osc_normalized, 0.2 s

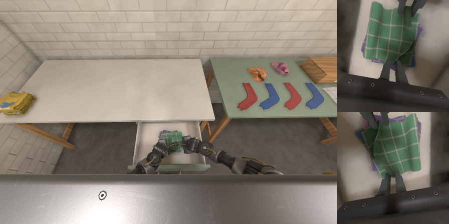R 419 -103 700, 35 21 -91, 92 13 38, 14. L 401 23 701, 40 -10 -91, -91 -14 -38, 14. Base. Head 0 57. Camera 120 0 1593, 54 0 -84, 0 -100 0

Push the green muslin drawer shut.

[-0.009, -0.001, -0.004, -0.015, 0.030, 0.000, 0.74, -0.013, -0.004, -0.003, 0.003, 0.036, 0.001, 0.74, 0.000, 0.000, 0.000, 0.000, 0.000]
